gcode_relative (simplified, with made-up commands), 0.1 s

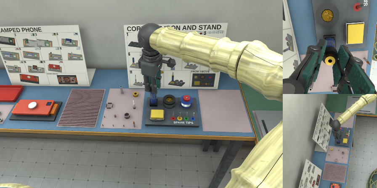R 696 85 131, -1 0 -100, -99 -10 0, 24. Camera 181 -227 755, 54 39 -74, 52 -85 -7

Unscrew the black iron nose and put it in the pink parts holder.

G91 G1 X-0.4 Y0.0 Z0.1 A0.0 B-0.1 C11.4 S0.1
